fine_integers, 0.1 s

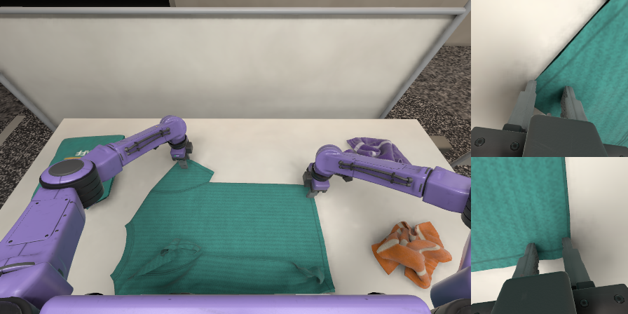R 479 -287 795, 0 0 -100, 100 -1 0, 35. L 613 214 795, 0 0 -100, -100 2 0, 36. Base. Head 0 54. Camera 122 0 1514, 58 0 -81, 0 -100 0
47866,-28664,79492,-22368,-22060,40,3458,61305,21354,79498,-22027,22383,-7,3627,0,0,0,-13,9500

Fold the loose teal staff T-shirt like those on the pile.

47902,-28678,79405,-22376,-22060,20,3058,61318,21350,79283,-22028,22383,-5,3127,-5,0,-1,-29,9495
